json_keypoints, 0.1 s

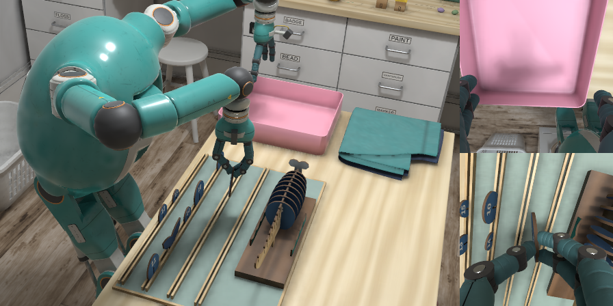R 449 -182 152, 0 2 -100, 96 29 0, 0, tips 0 -7 145, 12 8 146, -12 7 147. L 373 287 189, 1 0 -100, 0 -100 0, 126, tips 0 75 145, 12 -74 147, -12 -74 147. Base. Camera 830 -1384 1062, -25 78 -57, 94 33 4
{"right": {"points": [449.6, -184.1, 271.7, 439.9, -184.8, 151.6, 459.0, -179.1, 151.7], "thumb": [0.0, -7.5, 144.6], "index": [11.5, 7.7, 146.3], "middle": [-11.5, 7.4, 146.6]}, "left": {"points": [371.8, 287.0, 309.3, 372.5, 214.2, 189.1, 372.6, 360.3, 189.4], "thumb": [0.0, 75.1, 145.4], "index": [11.5, -74.0, 146.6], "middle": [-11.5, -74.0, 146.6]}, "base": [0.0, 0.0, 0.000]}

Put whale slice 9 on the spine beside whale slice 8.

{"right": {"points": [476.5, -195.3, 292.7, 468.6, -198.5, 172.5, 485.7, -188.0, 172.8], "thumb": [0.0, 13.3, 132.2], "index": [11.5, -10.1, 137.7], "middle": [-11.5, -10.5, 137.1]}, "left": {"points": [372.1, 287.4, 309.0, 372.6, 214.4, 188.9, 372.8, 360.5, 189.1]}, "base": [-0.1, 0.0, 0.000]}
